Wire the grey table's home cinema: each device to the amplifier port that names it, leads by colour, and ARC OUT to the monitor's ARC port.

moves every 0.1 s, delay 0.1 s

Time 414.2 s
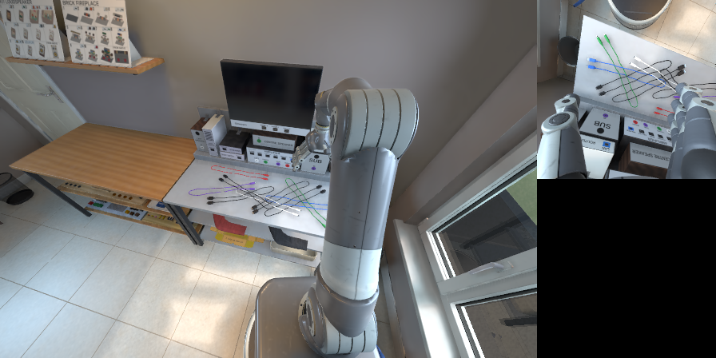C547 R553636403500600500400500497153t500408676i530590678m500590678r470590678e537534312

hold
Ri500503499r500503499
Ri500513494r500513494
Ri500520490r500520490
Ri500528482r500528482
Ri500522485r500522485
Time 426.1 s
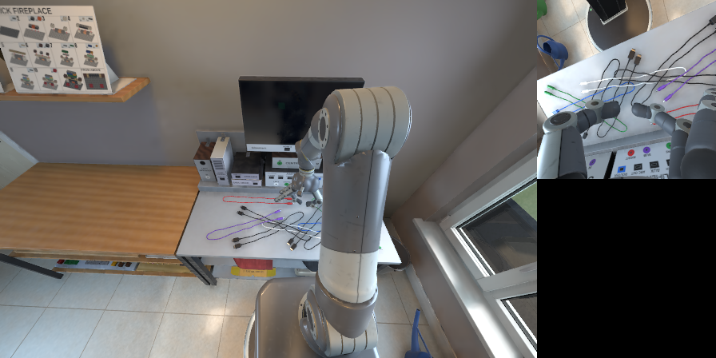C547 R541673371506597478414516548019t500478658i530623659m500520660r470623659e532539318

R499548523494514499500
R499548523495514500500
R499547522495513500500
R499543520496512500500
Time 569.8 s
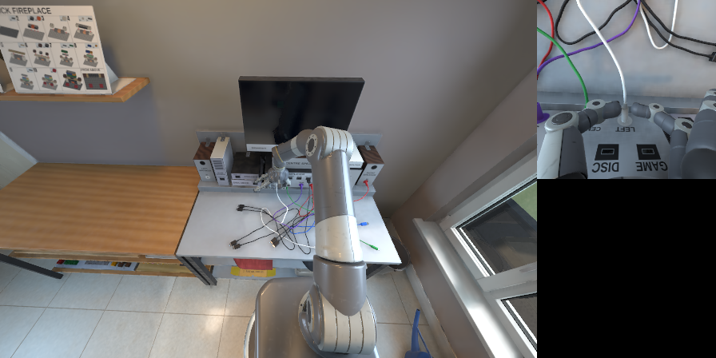C547 R512701420495600505400495499017t500479658i530624658m500519660r470628653e541568345

R480484472500478500500
R471491477500471499500r500496503
R465497482500468499500
R463499486500468499500
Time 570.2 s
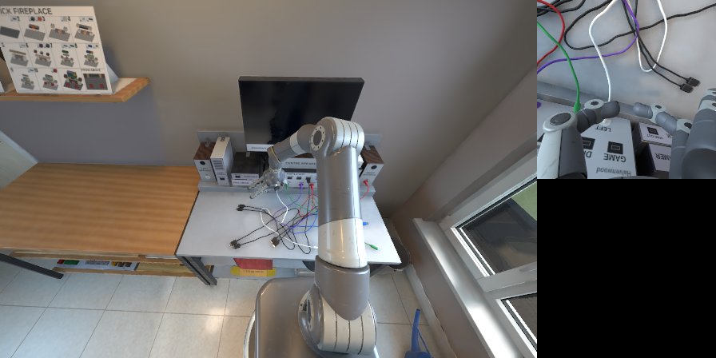C547 R502696411494600504407496465020t500478658i530623658m500520660r470624658e540562342

R463502488500469500500
R463503491501469500500r500503497
R463505492501468500500r500503497
R463507493501469500500r500503497
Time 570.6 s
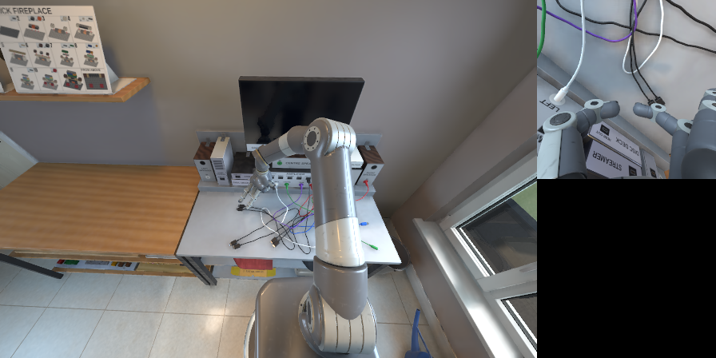C547 R486697406494600502435497424020t500477658i530623658m500520660r470619662e535566344

R464509495501470500500r500503497
R469511495501473500500r500503497
R478513497501479501500r500503497
R489514499500487501500
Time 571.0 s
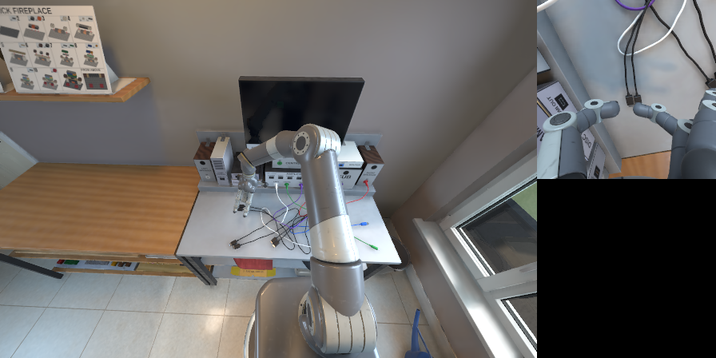C547 R471702404493600500476498403020t500477658i530623658m500520660r470616664e530573348

R496512499500494501500r500505496
R499510499r500506495
R500506500
Rr500505496
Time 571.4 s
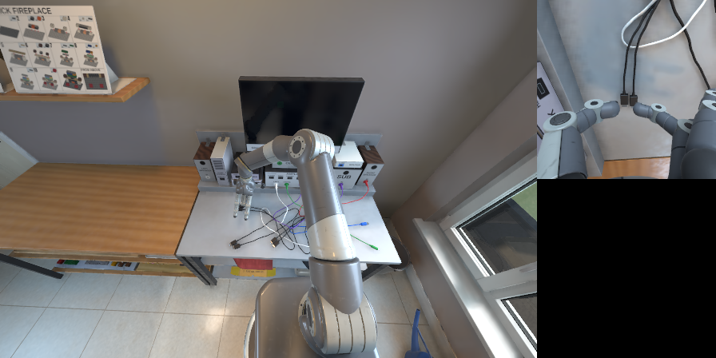C547 R469707403493600499482498402020t500477658i530623658m500520660r470618663e529576350

Rr500505496
Rr500505496
Rr500504497
hold
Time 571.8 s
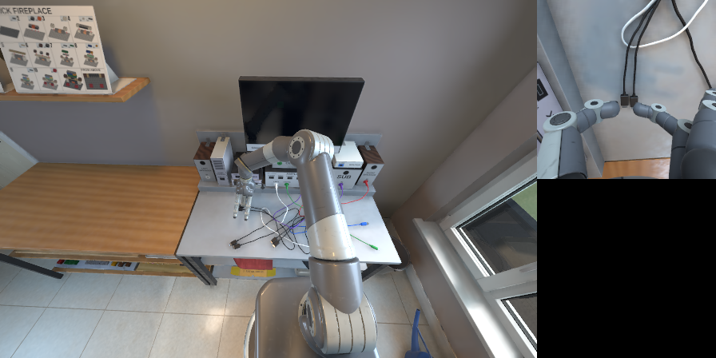C547 R469707403493600499482498402020t500477658i530623658m500520660r470623659e529576350

hold
R498510501499495500500t500501500m500498499
R496522502498490500500t500505498i500499501m500491496r500498501
R494530502497487500500t500502499i500501499m500497499r500501499
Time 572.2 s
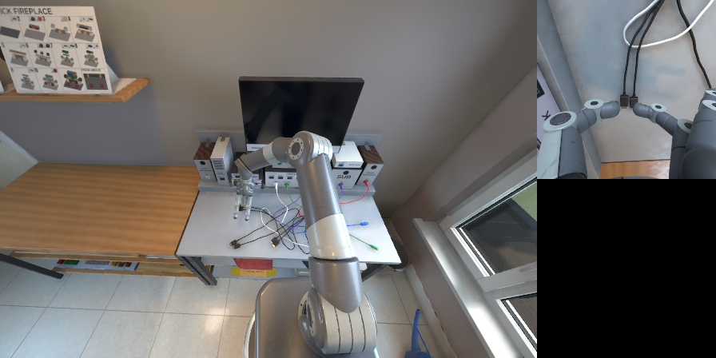C547 R468712404493600497489496401017t500478657i530623658m500518659r470623658e528581352

R494530503498487500500t500506497i500498501m500491496r500498501
R496526502499491500500t500501500i500501498m500499501r500504497
R498520501t500505498i500499501m500492497r500501499
R499514499500499500500t500499502i500503497m500505503r500503497
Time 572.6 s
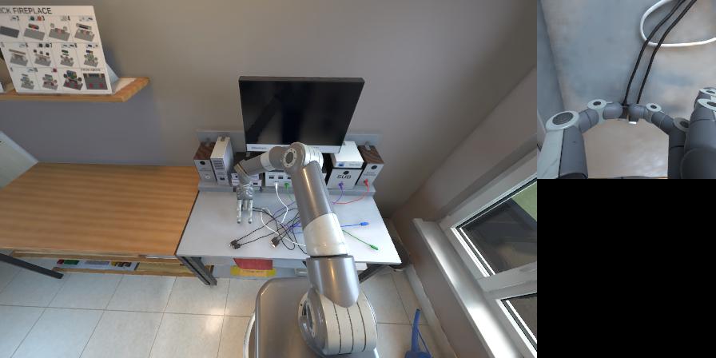C547 R467723405494600493503494400007t500482656i530619662m500512657r470620661e526592355

R500509498r500505496
R500504500i500505496
Rt500498501i500503497r500503497
Rr500505496
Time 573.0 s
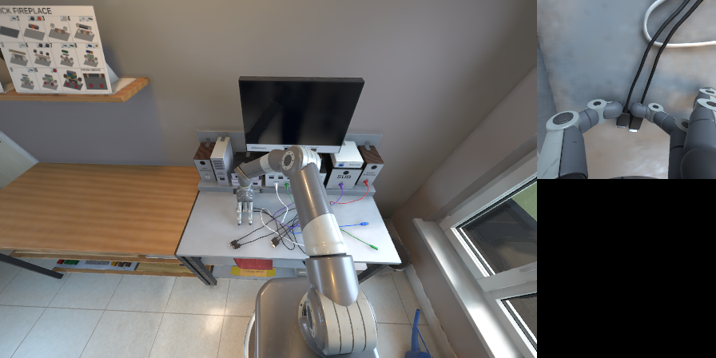C547 R466726404494600494503494400013t500481658i530619662m500517660r470621660e525594356

R501500499t500505500i500505495m500496500
hold
R500500500m500496500r500503497
Rt500504500m500496500r500502498
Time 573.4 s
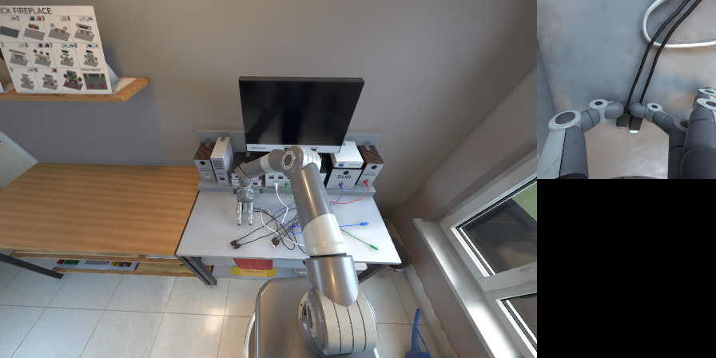C547 R467726404494600494503494400006t500485658i530619662m500514660r470623659e525594356

Rt500503500m500496500
Rt500503500m500496500
Rt500504500m500496500
Rt500499500m500495500
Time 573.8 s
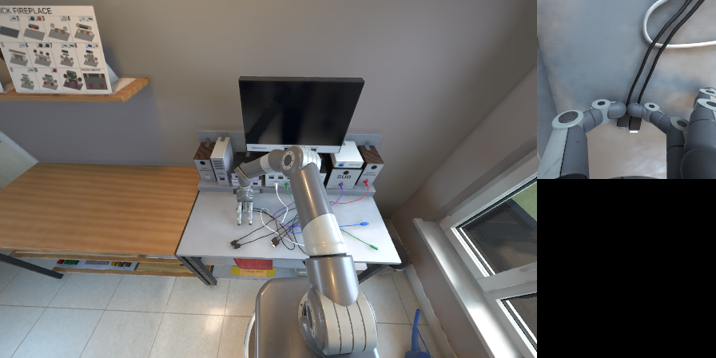C547 R466726404494600494503494400000t500488658i530619662m500510660r470622660e525594356

hold
Rt500503498i500505495m500496498
Rt500509495i500502498m500489493r500499500
Rt500514492i500498501m500483488r500495504
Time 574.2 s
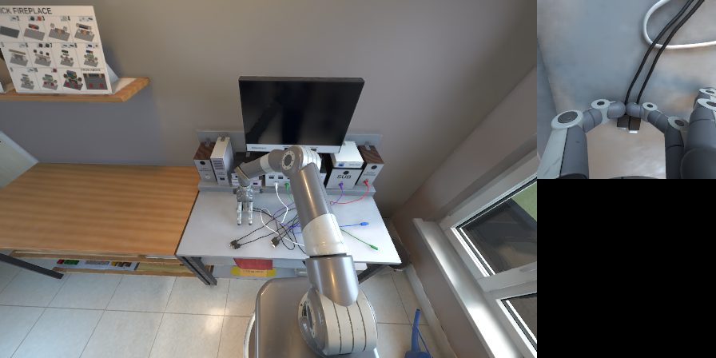C547 R466726404494600494503494400000t500487658i530618663m500508660r470621660e525594356

Rt500514491i500495504m500481487r500493506
Rt500514491i500495504r500494505
Ri500497502r500495503
R500499500i500497502r500495503
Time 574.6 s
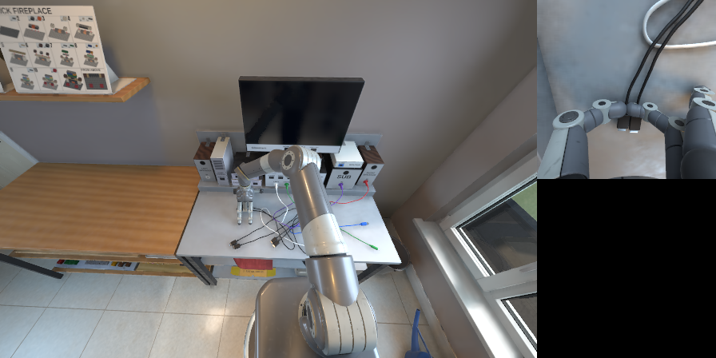C547 R466726404494600493503494400000t500488658i530611668m500508660r470611668e525594356

R500494500
R500488500t500514491i500496502m500480486r500501499
R501479500500502500500i500497502
R503472500500506500500i500496502
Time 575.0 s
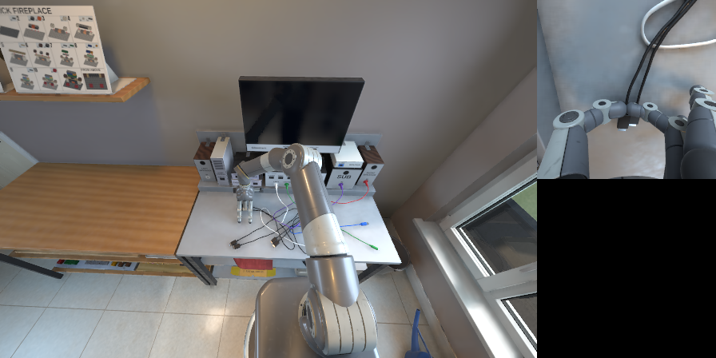C547 R467719404493600494500494400000t500488658i530607671m500509660r470603674e526590354

R512465499501516500500i500495503
R522461500501526499500i500496502
R532465500500531499500i500496502
R536472500500532499500
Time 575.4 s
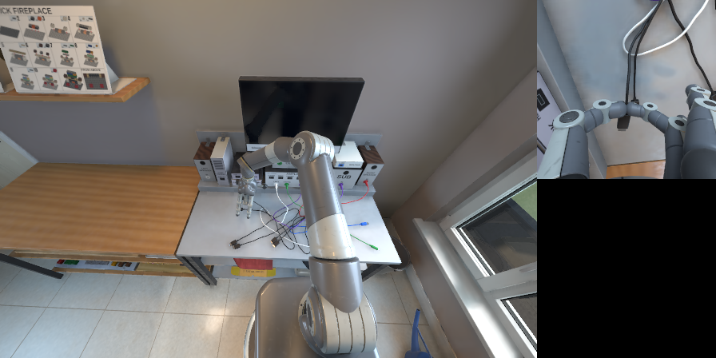C547 R475705404493600498467495406000t500488658i530602673m500509660r470602674e532574349

R539478501500533499500i500497502
R539481501500533498500i500497501
R540483502500533498500
R540485504500533498500
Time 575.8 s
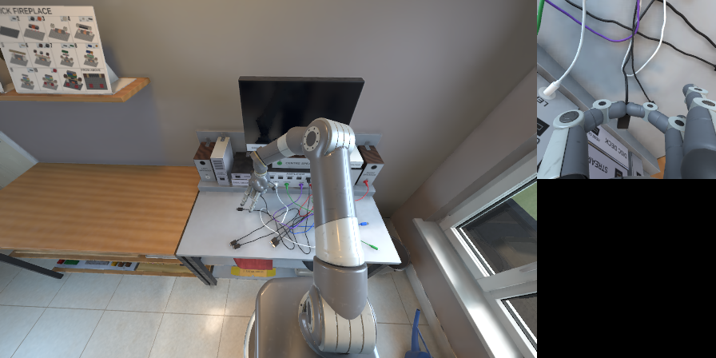C547 R493696405494600502425497434000t500488658i530598675m500509660r470602674e538561341

R541488505499533498500i500497501
R541490507499532498500
R540492510499531498500
R535495513500528498500
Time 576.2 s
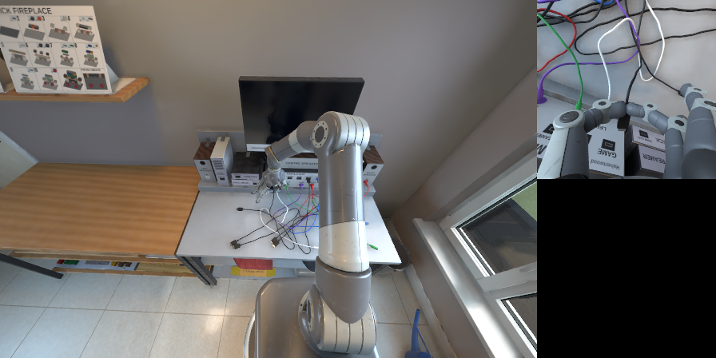C547 R511691408498600503402499479000t500488658i530596676m500509660r470602674e541556337

R524499515500521498500
R512502516499514499500
R504504515
R502503512500502500500
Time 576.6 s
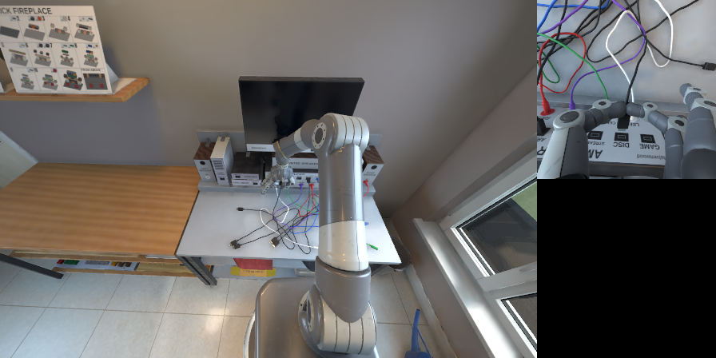C547 R518692414500600502400500502000t500488658i530596676m500509660r470602674e541560340

R501501506501500500500
hold
hold
R500500500
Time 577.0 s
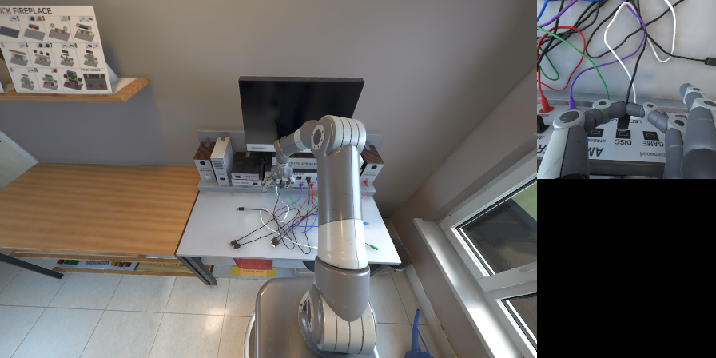C547 R518692416500600503400500502000t500488658i530596676m500509660r470602674e541560340

hold
hold
R500500503499498503500
R501500506498495506500
R503501508497494507500
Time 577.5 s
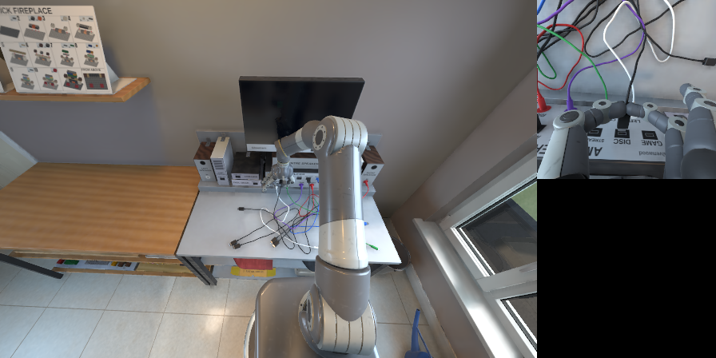C547 R518692417496600501400496498000t500488658i530596676m500509660r470602674e544562341

R502501507497495507500
R500501506498497505500
R500502505
R499503505
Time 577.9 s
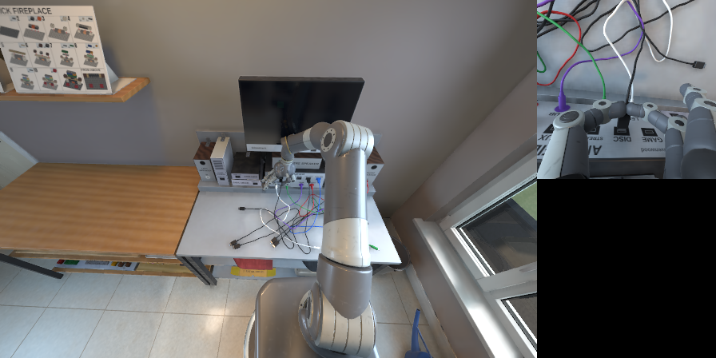C547 R519693420489599498401489493000t500488658i530596676m500509660r470602674e549567344

R499503504
R500501505
R501500506
R501499505
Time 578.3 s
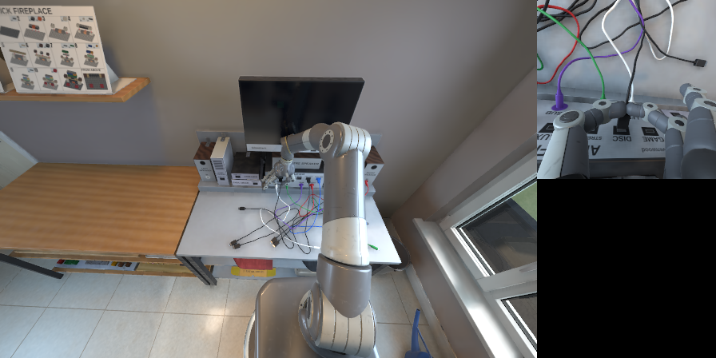C546 R518694421489599498401489494000t500489658i530596676m500509660r470602674e549568345

hold
hold
R501499504
R501499505t500513492i500499501m500481488
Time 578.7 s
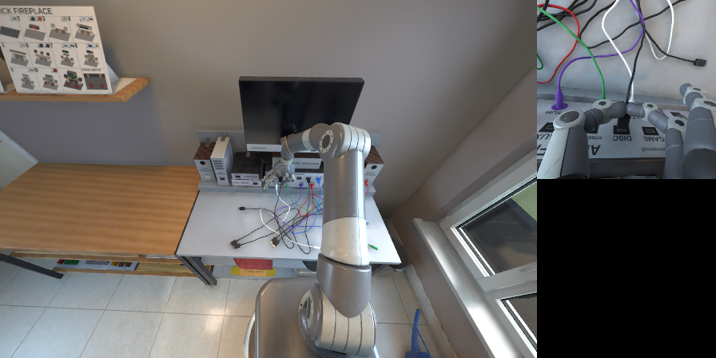C546 R519694422489599498401489494000t500489658i530596676m500509660r470602674e549568345

R501498508t500511493m500483489
R501496511t500510494m500485491
R501496514501499500500i500499500m500486491
R502498516t500509494m500487492
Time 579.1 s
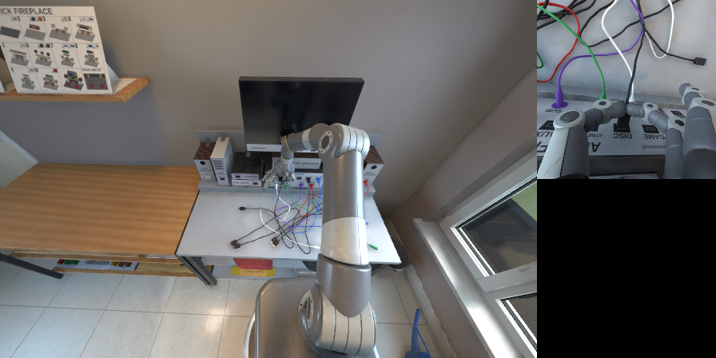C546 R519693423489599497401488493000t500488659i530595677m500509661r470602674e548570346

R501498517t500509495
R502498520t500508495m500488493
hold
hold
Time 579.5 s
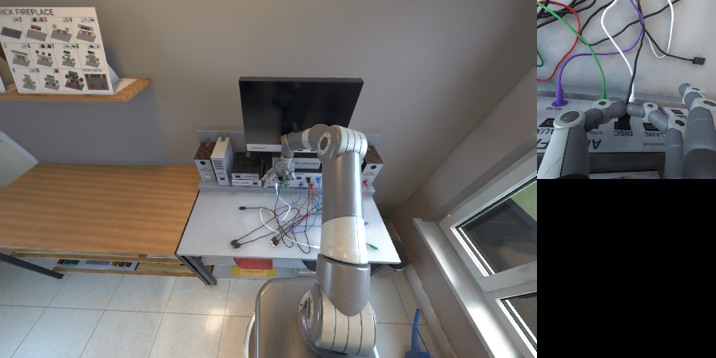C546 R519693425488599497401488494000t500488659i530594676m500509661r470602674e548571348

R501499514i500501500m500489493
R501499509501500500500t500504496i500508496m500493495r500509494
R500500505500500500500t500498498i500519489m500501498r500518488
R500500502t500493499i500522487m500507499r500516489
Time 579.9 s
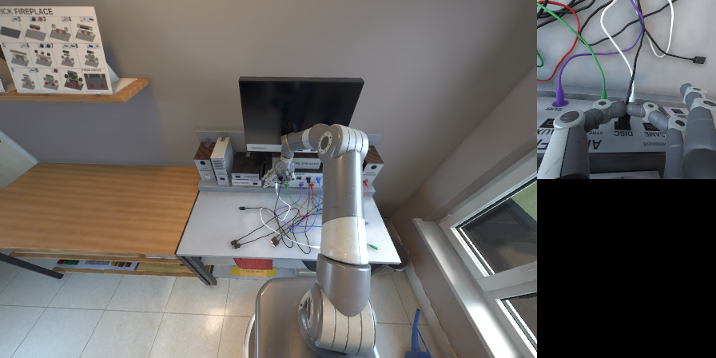C546 R519693423488599497401488494000t500488658i530601673m500509660r470607671e548570346

R500499501t500492499i500520487m500508500r500519485
R501497501499499500500t500492500i500515489r500512490
R502491497t500494501r500506495
R501484491500499500500t500495500m500503500r500502498
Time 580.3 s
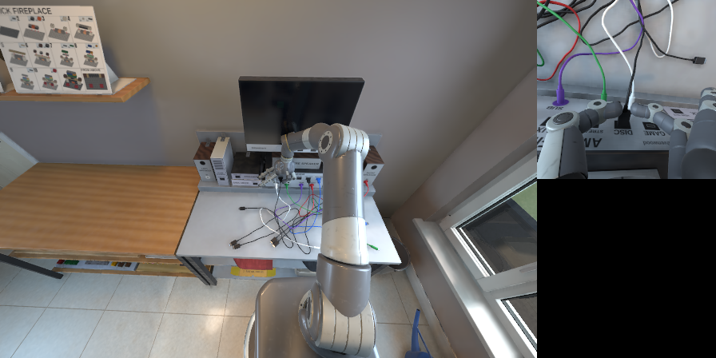C547 R519692422488599496401488493014t500480658i530623659m500517660r470624658e549569345

R496479480501494500500m500504500
R488481471501486499500t500498500
R476491471501477498500
R465501475502471498500
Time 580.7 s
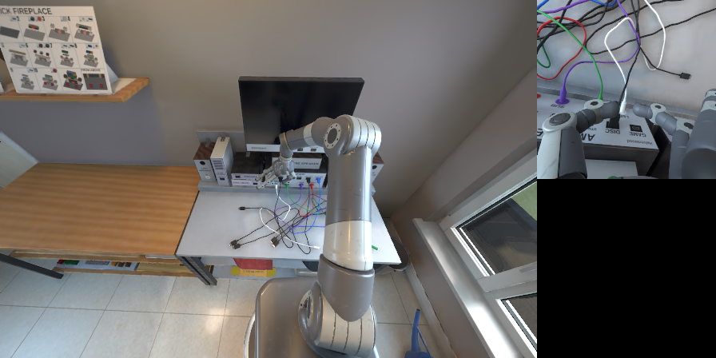C546 R513684412490599497404490473020t500477658i530624657m500520660r470624657e548559339

R460508480502468499500
R459511484502467499500
R459514488503468500500
R459516489503468500500
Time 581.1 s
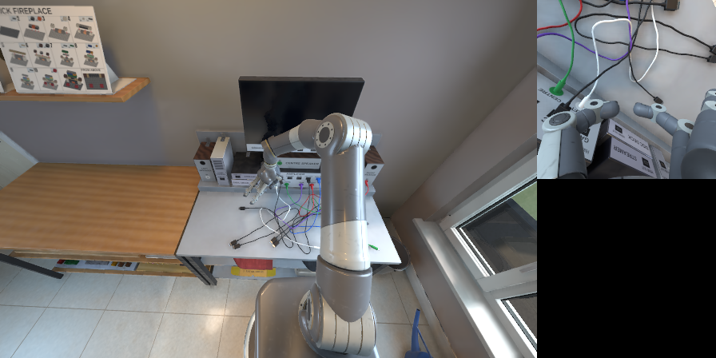C547 R495689405494600497429493430021t500477658i530625657m500521660r470624657e541560340

R459517490503468500500
R460518492503468501500
R461520493503469502500
R466521494502472502500
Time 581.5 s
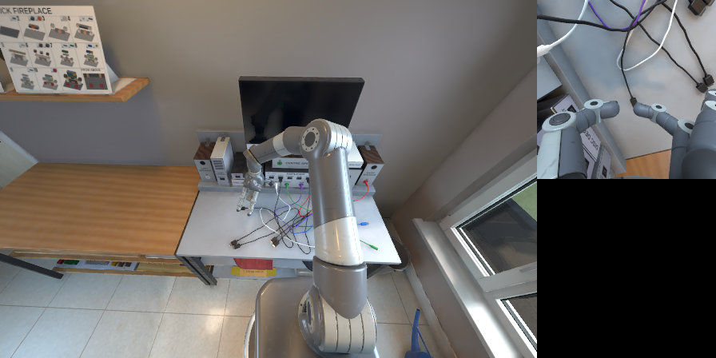C547 R478697401494600498472496404021t500477658i530625657m500521660r470624657e534567345

R476520495502479501500
R488517498502487501500
R495514499501493501500
R499511500
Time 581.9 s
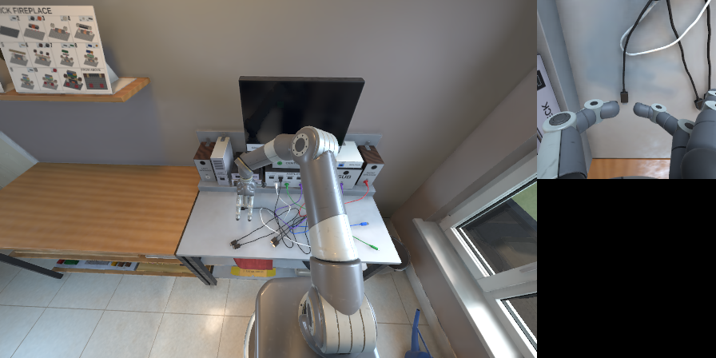C547 R470705400493600498495498400021t500477658i530625657m500521660r470624657e530574349

R500506500
hold
hold
R501500500
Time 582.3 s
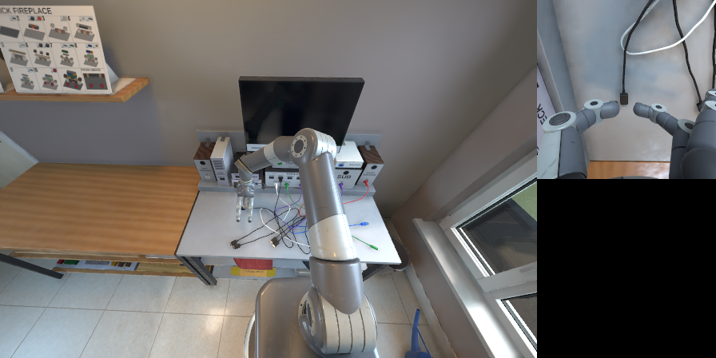C547 R470707400493600499495498400021t500477658i530625657m500521660r470624657e530575349

hold
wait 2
R498510501500499500500
R496522502500497500500
R495529502500496500500
